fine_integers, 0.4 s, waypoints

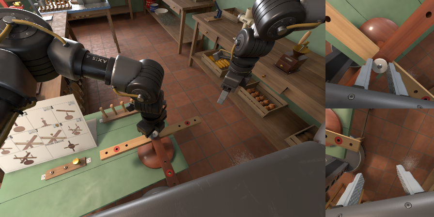R 400 -357 312, 0 0 -100, 61 -79 0, 65. L 374 -57 200, 0 -1 -100, 58 -81 1, 29. Base. Camera 122 -22 703, 58 -17 -80, -28 -96 0
39957,-35739,31155,-29703,-10094,-21,6550,37388,-5729,20018,29846,9576,22,2898,0,0,0

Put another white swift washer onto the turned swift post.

39937,-35684,31179,-29705,-10096,-22,6550,37351,-5653,19067,29934,9581,37,2335,-1,0,-2
